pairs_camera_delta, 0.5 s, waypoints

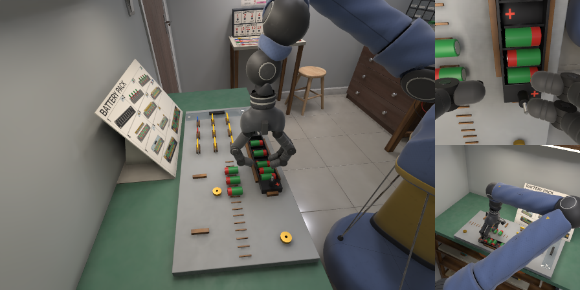R 125 55 590, 9 85 51, 99 -5 -9, 44, tips 0 -34 159, 15 32 160, -15 32 160. Base. Camera 1332, -5 -77 -64

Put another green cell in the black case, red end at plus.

position x=-63 y=+25 z=-28 rotation rx=+17.6 ry=-13.4 rz=-9.5 grip=+1 thumb thumb_x=+0 thumb_y=+0 thumb_z=+0 index index_x=+0 index_y=+0 index_z=+0 middle middle_x=+0 middle_y=+0 middle_z=+0 | base forward=+0 left=+0 turn_left=-0.1
